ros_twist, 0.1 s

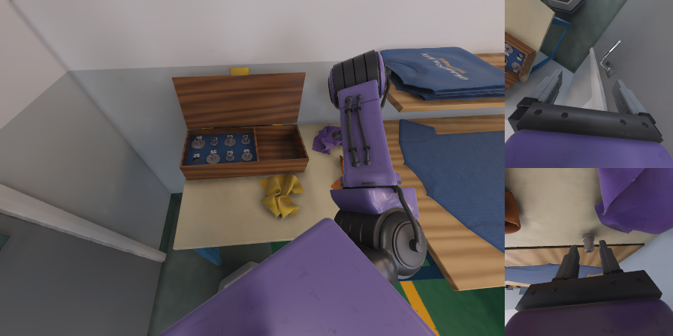R 340 -755 48, -11 -54 -84, 98 -20 0, 39. L 471 351 491, 0 0 -100, 0 100 0, 94. Base. Head -31 54. Camera 113 -38 615, 50 -30 -81, -52 -85 0

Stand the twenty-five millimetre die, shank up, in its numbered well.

right_twist: {linear: {x: -0.006, y: -0.032, z: -0.045}, angular: {x: 0.03, y: -0.03, z: 0.00}}
right_gripper: {position: 0.039}
left_twist: {linear: {x: 0.000, y: 0.000, z: 0.000}, angular: {x: 0.00, y: 0.00, z: 0.00}}
left_gripper: {position: 0.094}
cmd_vel: {linear: {x: 0.000, y: 0.000}, angular: {z: 0.00}}
head: {pan: 0.00, tilt: 0.00}
